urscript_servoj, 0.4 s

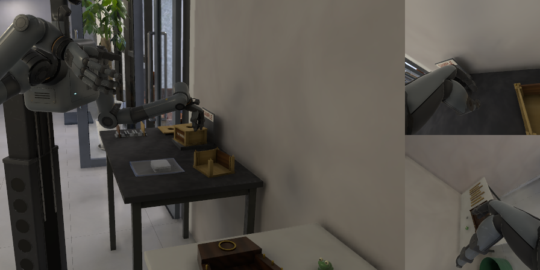R joints -29 55 69 141 -108 77 -59, 409 -372 1351, 86 44 -27, 31 -86 -40, 96, tips 17 -13 122, 29 106 123, 6 107 125, -18 107 121. L joints -2 18 6 111 -17 -91 64, 470 467 987, 6 3 -100, -36 -93 -5, 19, tips 17 -29 123, 25 -65 125, 6 -65 124, -14 -65 121. Torso joints 784. Base. Camera 818 -1359 1460, -17 95 -26, 98 18 2
servoj([-0.4982, 0.9563, 1.1965, 2.4550, -1.8930, 1.3443, -1.0273]) # right
rq_move(0) # right
set_thumb([0.017, -0.013, 0.122]) # right
set_index([0.029, 0.106, 0.123]) # right
set_middle([0.006, 0.107, 0.125]) # right
set_ring([-0.018, 0.107, 0.121]) # right
servoj([-0.0399, 0.3094, 0.1003, 1.9419, -0.2969, -1.5891, 1.1115]) # left
rq_move(204) # left
set_thumb([0.017, -0.029, 0.123]) # left
set_index([0.025, -0.065, 0.125]) # left
set_middle([0.006, -0.065, 0.124]) # left
set_ring([-0.014, -0.065, 0.121]) # left
set_torso([0.784])
set_base([0.000, 0.000, 0.0000])

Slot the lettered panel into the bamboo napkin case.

servoj([-0.1348, 0.2578, 0.1956, 2.0140, -0.3987, -1.6827, 1.2671]) # left
rq_move(203) # left
set_index([0.025, -0.064, 0.125]) # left
set_base([0.000, 0.000, 0.0001])
